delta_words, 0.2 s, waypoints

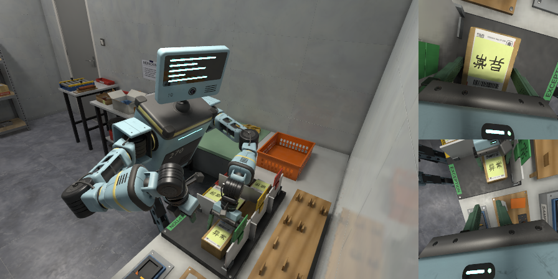R -47 594 551, 20 94 28, 81 0 -58, 34. L 81 802 653, -20 94 -28, -82 0 58, 106. Base. Camera 885, 2 48 88, 100 -4 0

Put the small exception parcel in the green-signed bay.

R right 0 L right 0 open 3 B500500500
